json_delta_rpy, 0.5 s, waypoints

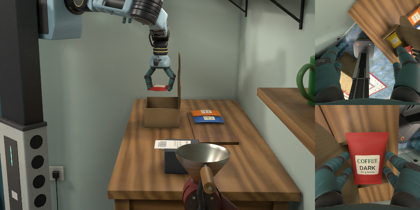R 337 -352 169, -1 0 -100, -52 86 0, 68, tips 19 -42 131, 19 42 132, -19 42 132, -19 -42 131. L 470 -75 421, 0 0 -100, 0 -100 0, 112, tips 19 66 131, 19 -66 131, -19 -66 131, -19 66 131. Base. Camera -913 -1518 524, 70 67 -25, 69 -73 0

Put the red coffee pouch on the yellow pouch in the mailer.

{"right": {"position": {"x": 51.1, "y": 45.5, "z": -32.1}, "rotation": {"roll": -0.3, "pitch": -0.5, "yaw": 11.3}, "grip": 0.47, "thumb": {"thumb_x": 0.0, "thumb_y": 4.3, "thumb_z": 0.0}, "index": {"index_x": 0.0, "index_y": -8.6, "index_z": -0.4}, "middle": {"middle_x": 0.0, "middle_y": -9.8, "middle_z": -0.5}, "ring": {"ring_x": 0.0, "ring_y": 9.1, "ring_z": -0.3}}, "left": {"position": {"x": -0.8, "y": 0.4, "z": 0.3}, "rotation": {"roll": 0.0, "pitch": 0.1, "yaw": 0.0}}, "base": {"forward": -0.3, "left": -0.2, "turn_left": -0.1}}
